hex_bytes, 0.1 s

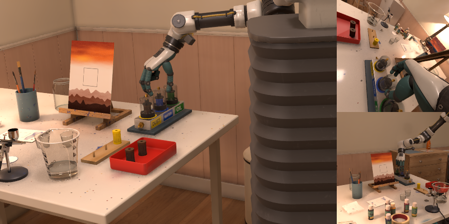R -62 496 1774, 1 100 0, -94 1 -33, 48, tips 15 15 124, 24 78 126, 6 78 126, -10 40 66, -22 39 59. Base. Camera 1338, -2 31 95, 100 6 0

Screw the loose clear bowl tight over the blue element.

8008008008057F6610810800800800800800800800800800800800800800800800800800800
